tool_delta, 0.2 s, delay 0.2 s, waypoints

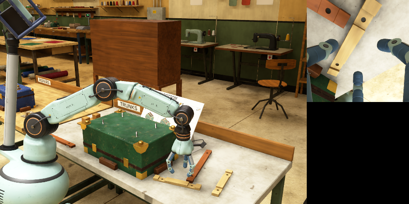R 119 690 1173, -1 100 0, -39 -1 -92, 68, tips 0 -42 147, 36 21 147, -36 21 147. Base. Camera 774, 0 31 95, 100 1 0

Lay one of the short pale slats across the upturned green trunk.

R472498553500500500499t500500500i500500500m500500500 B500500500
